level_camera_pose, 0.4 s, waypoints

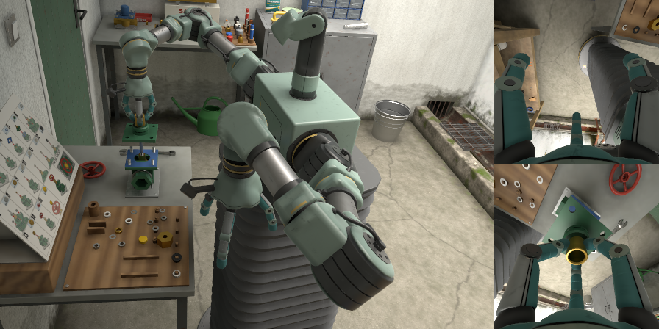R -284 715 1234, 0 100 0, -22 0 98, 25, tips 0 -20 146, 18 10 146, -18 10 146. L 25 601 628, 0 100 0, -73 0 68, 142, tips 0 82 147, 71 -41 147, -71 -41 147. Base. Camera 967, 5 57 82, 100 -9 0
R429679559500600500478500598025t500500500i500500500m500500500 L506650407500600500427500568142t500500500i500500500m500500500 B500500500

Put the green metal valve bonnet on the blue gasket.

R429681559500600500478500598010t500523488i471483480m528484480
